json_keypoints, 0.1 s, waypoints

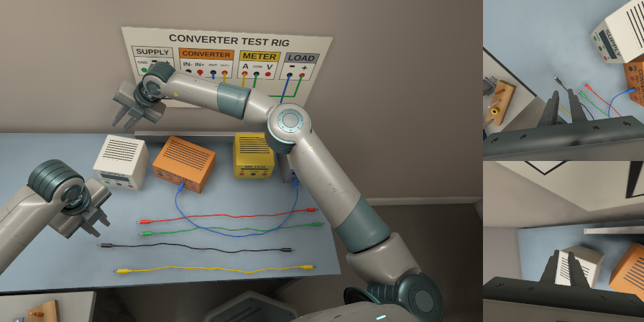R 832 149 170, 30 49 -82, -48 -66 -58, 23. L 547 289 145, 0 0 -100, 51 -86 0, 23. Base. Camera 196 141 931, 42 -31 -85, -45 -89 10
{"right": {"points": [796.3, 89.2, 268.2, 842.9, 162.8, 182.9, 822.1, 134.3, 157.9]}, "left": {"points": [547.5, 289.1, 265.5, 558.6, 270.8, 145.4, 536.4, 307.9, 145.5]}, "base": [0.0, 0.0, 0.000]}

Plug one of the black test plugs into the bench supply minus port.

{"right": {"points": [797.8, 88.9, 268.5, 842.8, 163.1, 182.9, 822.3, 134.3, 158.0]}, "left": {"points": [546.7, 306.7, 242.9, 562.4, 291.7, 122.9, 531.0, 321.4, 122.9]}, "base": [0.1, 0.3, 0.000]}
